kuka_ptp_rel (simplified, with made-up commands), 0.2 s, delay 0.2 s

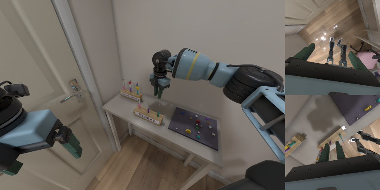R joints 123 32 -92 73 -85 94 -68, 607 -224 1002, 0 0 -100, -94 -33 0, 21. L joints 154 44 -99 130 123 -87 83, 329 160 1097, 0 0 -100, 0 -100 0, 110. Torso joints 414. Base. Camera 194 -22 1336, 78 -20 -60, -25 -97 0

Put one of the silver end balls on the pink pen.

R: PTP_REL {A1 -1.18, A2 7.49, A3 -1.25, A4 6.69, A5 -1.29, A6 -2.34, A7 9.99}
